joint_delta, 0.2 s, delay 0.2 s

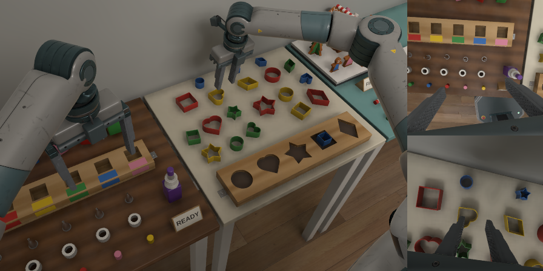R joints 101 39 -102 76 -87 80 -136, 755 -316 73, 16 -2 -99, -11 -99 0, 45. L joints 115 36 -92 95 111 -101 61, 594 195 253, 0 0 -100, 0 -100 0, 128. Torso joints 570. Base. Camera 147 314 865, 47 -42 -78, -65 -76 2

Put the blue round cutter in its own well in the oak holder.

R456369520244500474366500 L500500500500501500500500 B500500500
